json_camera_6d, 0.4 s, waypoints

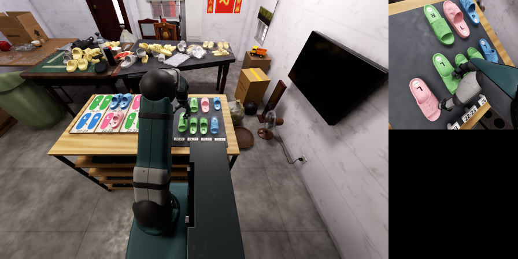R -102 -93 915, -57 60 56, 77 16 62, 76, tips 15 1 125, 21 92 126, 4 93 126. Base. Head -90 50. Camera 746, 0 -64 -77
{"arm": {"position": [-0.102, -0.093, 0.915], "rotation": [-0.281, -0.784, 0.554, 0.772, 0.159, 0.616], "gripper": 0.076, "thumb": [0.015, 0.001, 0.125], "index": [0.021, 0.092, 0.126], "middle": [0.004, 0.093, 0.126]}, "base": [0.000, 0.000, 0.000], "head": [-1.570, 0.872]}

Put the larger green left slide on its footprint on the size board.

{"arm": {"position": [-0.086, -0.096, 0.917], "rotation": [0.528, -0.452, 0.719, 0.661, 0.750, -0.013], "gripper": 0.076, "thumb": [0.015, 0.001, 0.125], "index": [0.021, 0.093, 0.125], "middle": [0.004, 0.093, 0.126]}, "base": [0.000, 0.000, 0.000], "head": [-1.569, 0.872]}
